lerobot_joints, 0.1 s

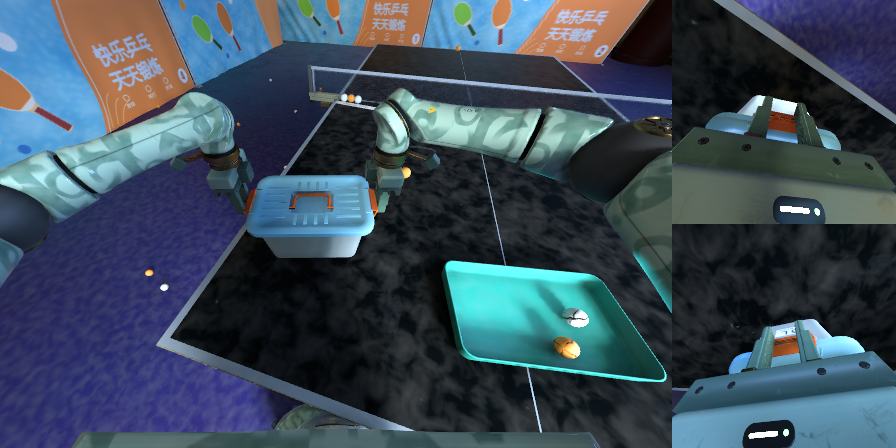R joints 102 21 -98 77 -118 99 114, 575 -109 906, 1 0 -100, -100 -1 -1, 30. L joints 89 38 -78 84 119 -115 -6, 568 230 906, 0 0 -100, 100 1 0, 32. Torso joints 270. Base. Head 0 50. Camera 172 0 1300, 64 0 -77, 0 -100 0
{"right_j1.pos": 101.5, "right_j2.pos": 21.4, "right_j3.pos": -98.1, "right_j4.pos": 77.0, "right_j5.pos": -117.9, "right_j6.pos": 99.0, "right_j7.pos": 114.3, "right_grip.pos": 27, "left_j1.pos": 88.6, "left_j2.pos": 38.2, "left_j3.pos": -77.9, "left_j4.pos": 84.3, "left_j5.pos": 118.6, "left_j6.pos": -115.2, "left_j7.pos": -6.1, "left_grip.pos": 29, "t1.pos": 269.8, "forward.pos": 0.0, "left.pos": 0.0, "turn_left.pos": 0.0, "pan.pos": 0.1, "tilt.pos": 50.0}

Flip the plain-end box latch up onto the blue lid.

{"right_j1.pos": 101.9, "right_j2.pos": 19.7, "right_j3.pos": -97.9, "right_j4.pos": 76.2, "right_j5.pos": -117.8, "right_j6.pos": 99.6, "right_j7.pos": 114.9, "right_grip.pos": 27, "left_j1.pos": 89.5, "left_j2.pos": 36.8, "left_j3.pos": -78.3, "left_j4.pos": 84.2, "left_j5.pos": 119.4, "left_j6.pos": -115.6, "left_j7.pos": -4.5, "left_grip.pos": 29, "t1.pos": 269.8, "forward.pos": 0.0, "left.pos": 0.0, "turn_left.pos": 0.0, "pan.pos": 0.0, "tilt.pos": 50.0}
